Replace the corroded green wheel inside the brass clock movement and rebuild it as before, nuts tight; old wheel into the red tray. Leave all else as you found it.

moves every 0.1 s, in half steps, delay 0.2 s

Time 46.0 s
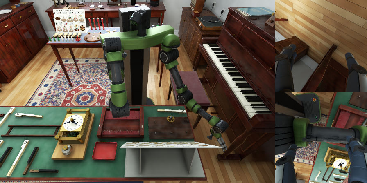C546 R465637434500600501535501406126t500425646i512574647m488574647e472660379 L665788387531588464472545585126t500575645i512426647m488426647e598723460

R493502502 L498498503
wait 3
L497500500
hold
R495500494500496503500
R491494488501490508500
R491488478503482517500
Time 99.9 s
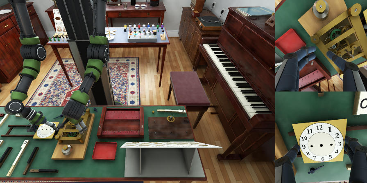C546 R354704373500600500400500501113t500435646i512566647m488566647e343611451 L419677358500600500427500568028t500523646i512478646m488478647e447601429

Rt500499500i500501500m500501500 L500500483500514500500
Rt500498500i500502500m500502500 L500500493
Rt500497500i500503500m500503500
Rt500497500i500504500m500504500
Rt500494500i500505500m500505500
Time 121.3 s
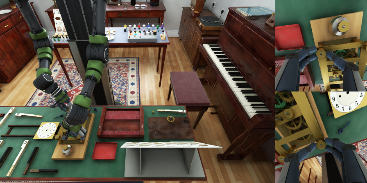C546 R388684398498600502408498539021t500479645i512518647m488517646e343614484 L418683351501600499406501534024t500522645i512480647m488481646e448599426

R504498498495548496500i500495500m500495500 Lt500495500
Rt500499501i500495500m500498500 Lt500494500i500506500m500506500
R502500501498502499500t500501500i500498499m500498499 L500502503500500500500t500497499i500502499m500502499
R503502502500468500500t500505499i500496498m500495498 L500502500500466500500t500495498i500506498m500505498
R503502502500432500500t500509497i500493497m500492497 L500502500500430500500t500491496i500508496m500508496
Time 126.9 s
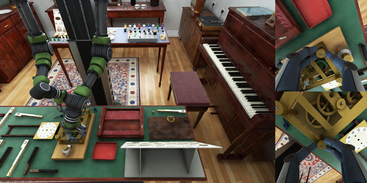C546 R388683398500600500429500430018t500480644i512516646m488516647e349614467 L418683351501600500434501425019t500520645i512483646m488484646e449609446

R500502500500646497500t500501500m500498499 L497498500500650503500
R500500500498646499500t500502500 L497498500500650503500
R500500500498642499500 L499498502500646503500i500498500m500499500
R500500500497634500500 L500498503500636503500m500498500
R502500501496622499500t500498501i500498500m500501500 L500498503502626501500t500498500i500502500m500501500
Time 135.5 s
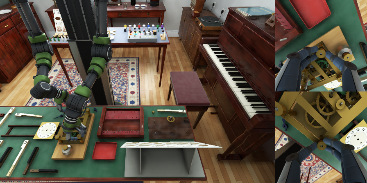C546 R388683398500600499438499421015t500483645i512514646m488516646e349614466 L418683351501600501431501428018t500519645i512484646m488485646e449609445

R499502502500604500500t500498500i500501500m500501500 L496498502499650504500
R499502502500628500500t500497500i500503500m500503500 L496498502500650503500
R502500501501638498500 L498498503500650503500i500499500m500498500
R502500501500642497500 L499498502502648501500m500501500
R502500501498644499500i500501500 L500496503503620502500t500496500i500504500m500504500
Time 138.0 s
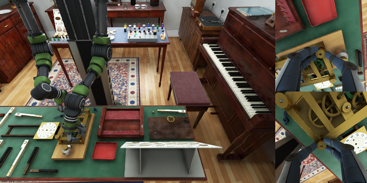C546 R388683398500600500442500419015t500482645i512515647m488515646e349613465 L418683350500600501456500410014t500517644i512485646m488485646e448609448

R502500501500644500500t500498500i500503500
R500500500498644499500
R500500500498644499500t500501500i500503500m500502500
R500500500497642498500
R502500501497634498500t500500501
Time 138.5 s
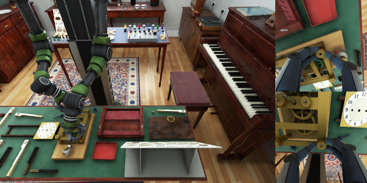C546 R388683398498600501400498497023t500478645i512519647m488519647e345614479 L418682350500600500457500410015t500517644i512485646m488485646e448609448

R502500501497624498500i500497500m500498500
R503500500497594498500t500499500i500494500m500495500
R504500498497556498500
Ri500494500m500495500
R502502501498506499500t500501500i500499500m500499500
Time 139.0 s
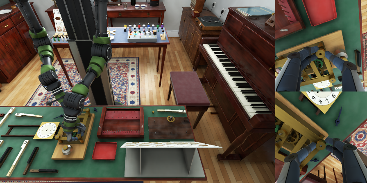C546 R387683398499600501434498576023t500478646i512518647m488518647e340613488 L418682350500600500457500410015t500517644i512485646m488485646e448609448

R503502502500476500500t500505499i500496498m500496498
R503502502500440500500t500510497i500492497m500492497
R503500502500406500500t500514495i500489495m500489496
R502500501498382499500t500511496
R503498502498366499500t500508498i500493498m500494498
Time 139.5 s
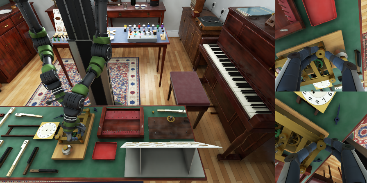C546 R388683398499600501434499575017t500481645i512515647m488515646e340613488 L418682350500600500457500410015t500517644i512485646m488485646e448609448

R503498502500358497500
R503498502500354497500 L500500503
R503498502500354497500t500508497
R502500504500354497500
R500500503501354498500
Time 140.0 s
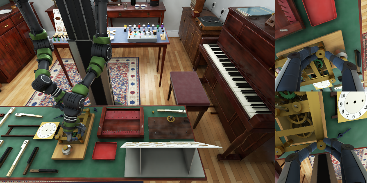C546 R388683398499600500400499497015t500482645i512514647m488514646e345614479 L418682350500600500457500410015t500517644i512485646m488485646e448609448

R500498503503368500500t500508497i500492497m500492497
R500498503503410500500t500510496i500490496m500491496
Rt500511496i500489496m500490496
R500498503i500490496
R500496503500494500500t500507498i500493497m500493498
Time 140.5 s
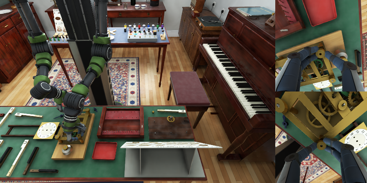C546 R388683398500600499442500418015t500482644i512514647m488514646e349613465 L418682350500600500457500410015t500517644i512485646m488485646e448609448

R500496503
R500498503500498500500
hold
hold
R500492503 L502492501
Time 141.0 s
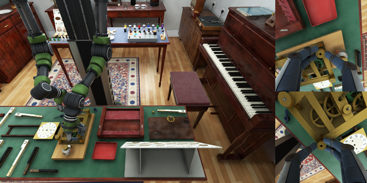C546 R388682399501600500449500414015t500482645i512514646m488514646e350613464 L418682350500600500457500410015t500517644i512485646m488485646e448610448

R500484503 L500484503
R500478503 L500476503
R498476503 L502476504
R488480509492500497500 L516470512
R473484520486500495500 L538470523500498500500
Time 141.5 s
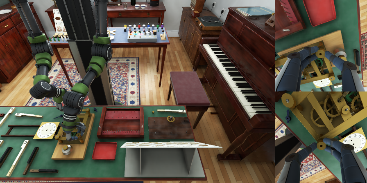C546 R388680399500600500449500414015t500482645i512514646m488514646e350613464 L418680350500600500457500410015t500517644i512485646m488485646e448610449

R440492541480500493500 L570476544
R411502561480498493500 L598486562500496500500
R391520574485498497500 L617494574
R387542576492498501500 L626500578500496500500
R403574565504500505500t500509497i500492498m500492497 L628502579i500506497m500507497
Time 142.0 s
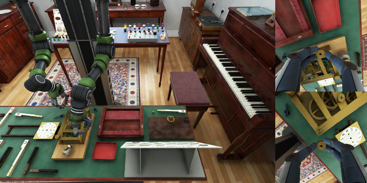C546 R378678404505599490449494414015t500482645i512514646m488514646e346614476 L430675357500600500458500409015t500517644i512485646m488485646e452612456

R422602549514500508500t500510496i500491497m500491496 L629504578501496498500t500492497i500507497m500508497
R450614530521500508500t500512495i500490496m500490496 L629502578501496498500t500490497i500508497m500509497
R472610514520498507500i500490496 L629502578t500489496i500509496m500510496
R488590506514498505500t500511496 L628502579500496500500i500509497
R496570505 L628502579
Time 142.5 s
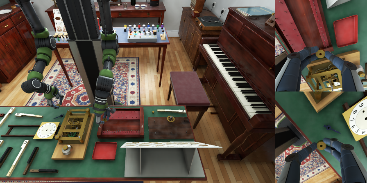C546 R361694415502600496450497413014t500482644i512514646m488514646e345614486 L455675373500600500460500408014t500517644i512485646m488485646e456614473

R499546504 L627500581500496497500
R499528504 L627500581500496497500
R499516502t500509497i500492497m500492497 L628502579
Rt500505498i500495498m500495498 L628502579501496498500
R500504500t500502499i500498499m500498499 L629502578
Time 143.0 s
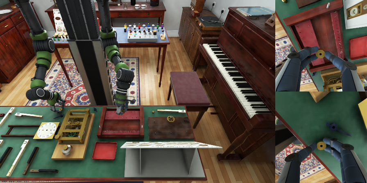C546 R360705416500600500451500413014t500482644i512514646m488514646e345614478 L480675389500600499463499407014t500517644i512485646m488485646e453614484

Rt500499500i500501500m500501500 L629502578501496498500
Rt500499500i500502500m500502500 L629502578
Rt500497500i500503500m500503500 L628506579501496498500
R500500503t500496500i500504500m500504500 L619524575
Rt500494500i500509500m500508500 L604552564
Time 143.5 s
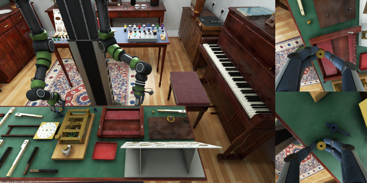C546 R360706415500600500451500413018t500480645i512515647m488516646e346614478 L506675404500600499465499406014t500517644i512485646m488485646e451614482

Rt500497500i500507500m500506500 L573588546
Rt500499501 L543616526
L516624512
L504614505501498498500
L499590504501494498500
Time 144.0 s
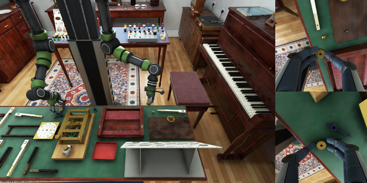C546 R361705416500600500451500413031t500475645i512523647m488523646e346614478 L523689414500600500466500406014t500517644i512485646m488485646e457614476

L499568502500490500500
L499546502500496500500
L499528502498504499500
L499516502t500493498i500505498m500506498
Lt500495498i500504498m500505498
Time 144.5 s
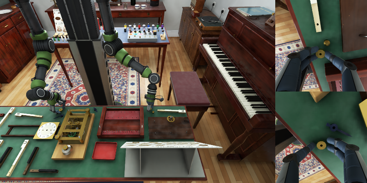C546 R360705416500600500451500413031t500476646i512524647m488523646e346614478 L523704415500600500469500405014t500517644i512485646m488485646e461614473

Lt500498500i500501500m500502500
Lt500501500i500499500m500499500
Lt500502500i500498500m500498500
Lt500503500i500497500m500497500
Lt500504500i500496500m500496500
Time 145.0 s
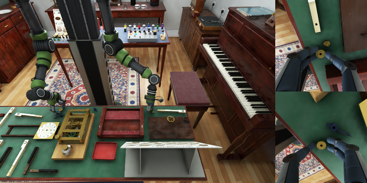C546 R360705416500600500451500413031t500476646i512524647m488523646e346614478 L523706415501600500466500406017t500518645i512484646m488484646e462614472

Lt500505500i500494500m500493500
Lt500503500
Lt500502500m500496500
hold
hold
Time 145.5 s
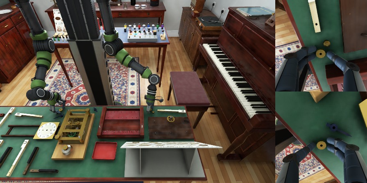C546 R360705416500600500451500413031t500476646i512524647m488523646e346614478 L523706415501600500466500406029t500524645i512478646m488477646e462614472

hold
L500500503
hold
hold
L499500502
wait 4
R499486502 L500486500
R499470502 L500470500
R499462502 L499462502
R499460502t500501500 L499460502
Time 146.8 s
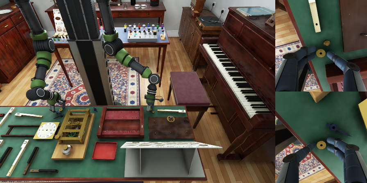C546 R360704416500600500451500413031t500476646i512524647m488523646e346614478 L523704415500600500466500406030t500524645i512477646m488477646e462614473

R500448500494502498500t500504499i500497500m500498500 L499448502t500497500i500502500m500503500
R501430496488506496500t500501500i500499500m500501500 L497428500500502500500t500501500i500499500m500500501
R504408488484516495500m500499500 L486404499500508500500t500495499i500503499m500504499
R511394476484526495500 L470390497500518500500t500501500i500500501m500499500
R516406465491538496500 L448404496500530500500m500500499
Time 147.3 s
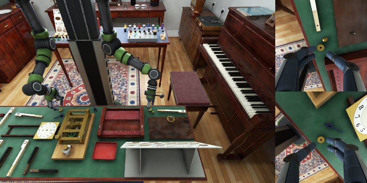C546 R361693415501600496449497414028t500478645i512522646m488523646e345614483 L523693414501600500466500406028t500523645i512478646m488477647e459614475

R519430457498544496500 L430430493502540501500t500502501i500499501m500499501
R521458451510546497500 L420460491502546501500
R521476448516546499500 L417480488502550501500
R521490448516548499500 L414492489499550502500
R522496449512548501500 L414498489499550502500
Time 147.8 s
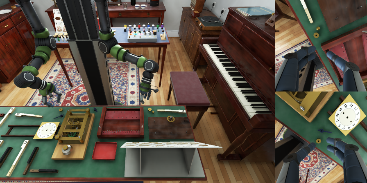C546 R364678407502600493428496430028t500477645i512522647m488522646e345614486 L511678413501600500445501416029t500524645i512478647m488477647e452614479

R521498451507550500500 L413500490499550502500
R521498451503550500500 L414500492499550502500
R521500451501550498500 L414500492499550502500
R522500449500550500500 L416500490499550502500
R522502449500550500500 L414502489502550501500
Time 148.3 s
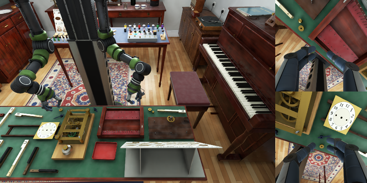C546 R368677397500600500409500458028t500477645i512522647m488522646e346614476 L494677410501600500420500440029t500524646i512478647m488478647e449614483

R522502447498552499500 L414502489502550501500
R522500447498552499500 L416502490502550501500
R522500449498552499500 L414500492499552502500
R522500449498550499500 L414500492499550502500
R522500449498550499500 L414500492499550502500
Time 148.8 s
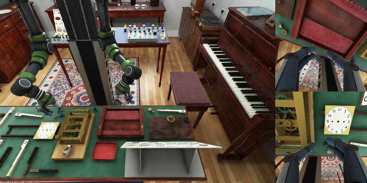C546 R373677386500600500400500493028t500477645i512522647m488522646e346614471 L477677408501600500404501471029t500524646i512478647m488478647e450613486

R522502449498550499500 L414500489499550502500
R524500448500550500500 L414502489499550502500
R522500447500552500500 L414502489499550502500
R522500449500552500500 L416502490502550501500
R522500449497550500500 L414500492502550501500
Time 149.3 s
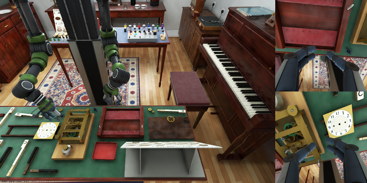C546 R378677376500600501404500527028t500477645i512522647m488522646e347614466 L460676405501600500400501506029t500524646i512478647m488478647e453613487

R522500449497550500500 L414500492502550501500
R522500449497550500500 L413500490499550502500
R524500448498550499500 L416500490499550502500
R522500449498550499500 L414500489499550502500
R524500448498550499500 L416500490502550501500
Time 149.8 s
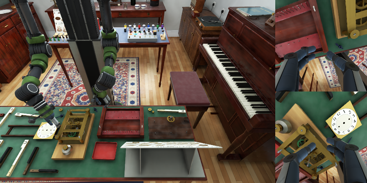C546 R382676365500600500419500559028t500477645i512522647m488522646e349613460 L443676402501600500408501540029t500524646i512478647m488478647e456614482

R522500449500552500500 L414500489500550503500
R522500449500550500500 L416500490502550501500
R520500455499544502500 L424500492499544502500
R516500465497536500500 L438500494500536500500
R511500476497524500500 L460502498500524500500
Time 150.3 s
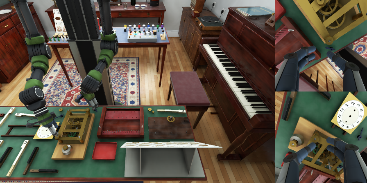C546 R387676355500600501444499583028t500477645i512522647m488522646e352611452 L426676400500600500427500569029t500524646i512478647m488478647e456614473

R505500489498514499500 L476500499
R504500495 L489502502499506502500
R503500500500504500500
hold
hold
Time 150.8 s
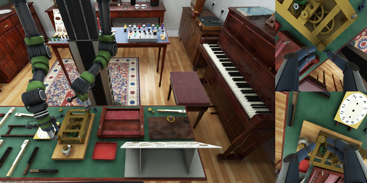C546 R389676351500600500456500590028t500477645i512522647m488522646e355610448 L419676399500600500437500578029t500524646i512478647m488478647e454614468

hold
R499502502
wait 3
R496510502 L500512500500504500500
R490518503 L498524499500506500500t500496500i500505500m500505500
R490520503 L496538499500512500500t500495500m500506500
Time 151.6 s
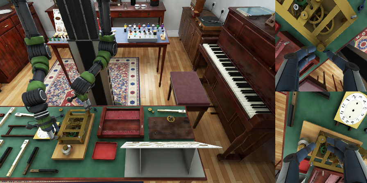C546 R389676350500600500457500590028t500477645i512522647m488522646e355610448 L419676399500600499437500578029t500524646i512478647m488478647e454614468

R493520502t500504500i500496500m500497500 L497544500500514500500t500495500i500506500m500506500
R498526503t500505500i500495500m500496500 L499534502500512500500t500495500i500506500m500506500
R499534502t500505500m500496500 Lt500495500i500506500m500506500
R500528503t500505500i500495500m500496500 Lt500499500i500501500m500506500
R502518501t500505500i500495500m500496500 L500506503500492500500t500495498i500504498m500504498
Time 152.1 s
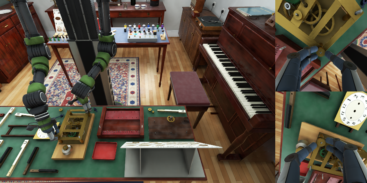C546 R387680351500600500457500590022t500481646i512519647m488520646e354610448 L419683398500600500443500582017t500518646i512483647m488484647e453614466

R500510503500498500500t500500499i500495500m500496500 L499506502500454500500t500489495i500508496m500508496
R500506503500492500500t500501500i500499500m500501500 L499506502500414500500t500485493i500512495m500511494
R499506504500462500500t500506498i500496499m500497499 L499504502500386500500m500511496
R500504503500428500500t500513496i500493497m500494498 L500502500500380500500m500510496
R500502503500396500500t500516493i500490496m500490496 L500502500500374500500t500487495
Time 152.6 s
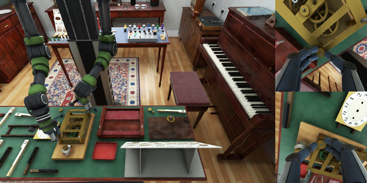C546 R388683351500600500455500589017t500482646i512515647m488517647e355609447 L419683398500600499424501565015t500517645i512485646m488486646e454614468

R500502503500374500500m500491497 L500502500499368502500
R500502503501360498500i500492497m500492497 L500502500499360502500
R499502504500354497500t500515494 L500502500499356502500
R499502504500356497500 L500502500499358502500
R499502504500364497500 L502502501496366502500i500509497
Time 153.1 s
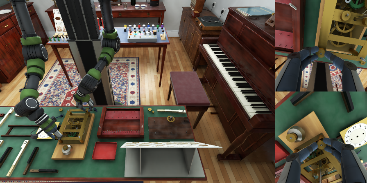C546 R388683351498600500406498535014t500483645i512514646m488515646e354607440 L419683398501600501402501483014t500518645i512485646m488486646e458614482

R499502504501370498500 L500502500496382502500
R498502503503368500500 L500502500496418502500
R498500503503370500500 L500502500496460502500t500489497i500507498m500507498
R498500503503402500500 L500502500499516502500t500497499i500502499m500502499
L500504500500564500500t500501500i500499500m500499500
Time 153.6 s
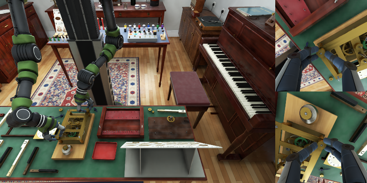C546 R388683351500600499416499446014t500483645i512514646m488515646e356597423 L419683398501600501443501418014t500518645i512485646m488486646e462613490

R498502503503502500500t500507498i500495499m500496499 L499504502500600500500t500502500i500498500m500498500
R499502502502560501500t500499500i500499500m500499500 L499502502499624502500t500503500i500497500m500497500
R499502502500606500500t500498500i500501500m500501500 L498500503498636503500
R499502502500634500500t500497500i500503500m500503500 L496498502499644504500
R499500502501644498500 L496498502499646504500
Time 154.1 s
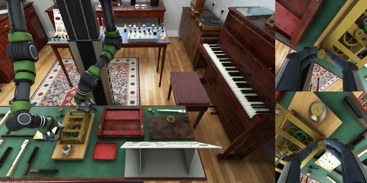C546 R388683351500600500425500434016t500482645i512515646m488516646e359591415 L419684398502600501410502456021t500522645i512483646m488483646e460613488

R500498503500648497500 L497498500500646503500
R502500501500650497500i500501500 L499500502500646503500t500499500i500498500m500497500
R502500501498648499500 L499500502502644501500
R502500501497644498500t500501499 L500500503502620501500t500496500i500504500m500504500
R502498501496634499500 L499500502503578500500i500504500m500504500
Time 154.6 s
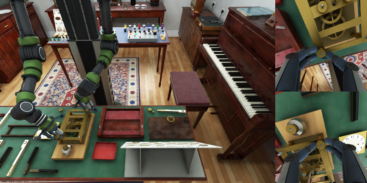C546 R387684351499600501404498526022t500479645i512517646m488519646e354604435 L419683398500600499414501551023t500522645i512481646m488481646e456614474

R503498500497620498500t500499500i500496500m500497501 Lt500496500
R503498500497584498500 Lt500501500i500504500
Ri500495500m500496500 L500500503500494500500t500498500i500501500
Ri500495500m500495500 L499502502500454500500t500493498i500505498m500506498
R502502501498498499500i500500499m500494500 L499502502500412500500t500487495i500509496m500510496
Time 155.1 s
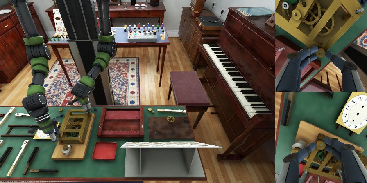C546 R387683351500600501453499588021t500478645i512515647m488517647e354609446 L419683398500600500444500583019t500520645i512484647m488483647e453613465

R502502501500464500500t500502499i500498499m500498499 L499502502500388500500t500489496i500508497
R502502501499428502500t500506498i500495498m500495498 L500500500500380500500t500492497i500506498m500508498
R502502501500396500500t500511496i500491497m500492496 L500500500499376502500t500491497i500507498m500508498
R502500501498374499500t500513496i500490496m500491496 L500500500499370502500t500489496i500509497m500509497
R502500501500362497500i500490496m500491496 L500500500499362502500t500488495i500509497m500510496
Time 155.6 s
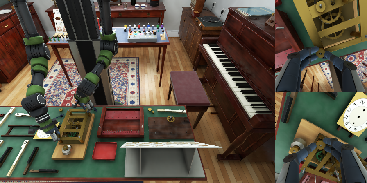C546 R387683351499600501438499578017t500480644i512513646m488513646e354609446 L418683398501600500407500536015t500517645i512485646m488485646e455614473

R503500502500354497500m500492497 L500500500497358500500
R503500502500356497500t500509497i500492497m500494497 L500500500497360500500
R503500502500366497500t500507498i500494498m500495498 L502500501497368500500t500487495
R502500504500372497500 L500500500496384502500
R502500504501370498500 L500500500496420502500
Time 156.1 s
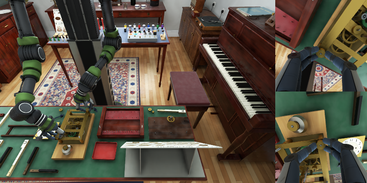C546 R387684351499600500400499496014t500481644i512512646m488513646e354604433 L419683398501600501416502446014t500517645i512486646m488486646e460613487

R502500504501370498500 L500500500496462502500t500490497i500506498m500507498
R501498506503404500500 L500500500498518499500t500497499i500502499m500502499
Ri500492497 L500500500498564499500t500501500i500499500m500499500
R502500504503502500500t500503499i500496499m500497499 L499502502498600499500t500502500i500498500m500498500
R500500503500560500500t500499500i500499500m500499500 L499500502499624502500t500503500i500498500m500498500
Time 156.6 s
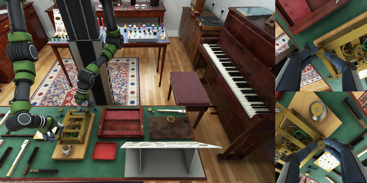C546 R388683351500600499434500425015t500481644i512513646m488513646e359591415 L419683398500600501440501420016t500518645i512485646m488485646e462613490

R500502503500608500500t500498500i500501500m500501500 L498500503499638502500i500498500
R500502503500636500500t500497500i500502500m500501500 L498500503500644503500
R500500503498646499500 L498500503500646503500
R500500503498650499500 L497500500500646503500
R502498501497650498500i500500499 L497500500500646503500t500499500i500498500m500498500
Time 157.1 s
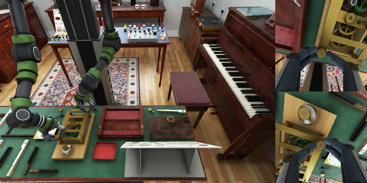C546 R387684351499600500406499465020t500479644i512516647m488515646e356597422 L419683398502600500400502493021t500522645i512483646m488483646e458614484

R503498500497650498500 L499500502502646501500
R503498500497644498500 L500500503502622501500t500496500i500504500m500504500
R503498500497634498500i500501500m500501499 L500500503503578500500i500504500m500504500
R503498500495620496500t500498501i500498501m500497500 L500500503503538500500t500496500m500504500
R504498498495584496500i500497501 Lt500501500i500499500m500501500
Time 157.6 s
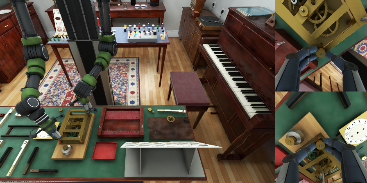C546 R387684351498600501421498561021t500477644i512516646m488515646e354607442 L419683398500600499436501577019t500520645i512483646m488483646e454614468

R503500500497548498500 L499500502500494500500t500495498i500503499m500504498
Ri500495500m500502500 L499502502500454500500t500490496i500508497m500508497
R502502501500498500500t500502500i500497499m500497499 L500502500500412500500t500487495i500511496m500511496
R502502501500464500500t500508498i500494498m500493498 L500500500500386500500
R502500501500428500500t500513496i500490496m500489496 L500500500500380500500t500490497i500507498m500508497
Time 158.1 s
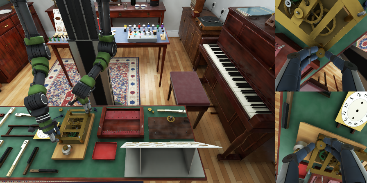C546 R387683351500600500456500590022t500476645i512514647m488516647e355609447 L419683398500600500435500576016t500517644i512485646m488485646e453614466

R502500501500396500500t500512496i500490496m500489496 L500500500499376502500t500489496i500508497m500509497
R503500500498374499500m500491497 L500500500499370502500t500488496
R503500500498362499500 L500500500499362502500
R503500502498354496500 L500500500499358502500
R503500502500356497500i500491497 L500500500497360500500
